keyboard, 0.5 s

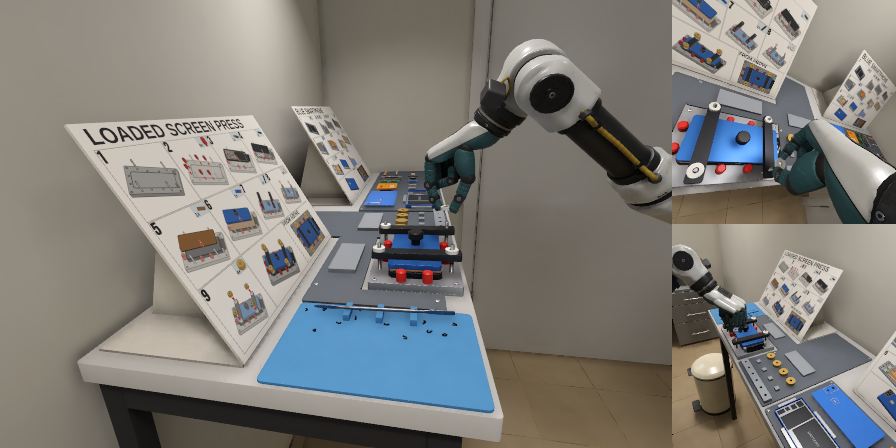R 178 157 566, -1 100 1, -76 -1 65, 3, tips 16 35 124, 15 61 125, 7 45 62, -11 43 56, -22 42 51. Base. Camera 240, -2 31 95, 100 6 0

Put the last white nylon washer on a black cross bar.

> d2 f4 s1 i1 j1 x3
